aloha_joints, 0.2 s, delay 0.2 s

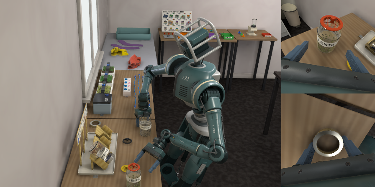R joints 37 61 -75 127 -130 79 142, 281 -229 15, -1 0 -100, -97 -25 1, 72. L joints 7 50 -43 125 -18 -83 -97, 436 306 96, 75 40 -52, 46 -89 -3, 102. Torso joints 427. Base. Camera 848 1614 1193, -26 -86 -44, -96 27 2
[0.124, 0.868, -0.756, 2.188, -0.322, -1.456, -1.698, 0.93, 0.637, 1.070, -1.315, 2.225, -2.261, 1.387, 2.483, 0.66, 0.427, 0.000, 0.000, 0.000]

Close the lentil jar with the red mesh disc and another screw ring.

[0.083, 0.788, -0.824, 2.007, -0.664, -1.374, -1.507, 0.96, 0.636, 1.069, -1.316, 2.223, -2.263, 1.384, 2.483, 0.56, 0.427, 0.000, 0.000, 0.000]
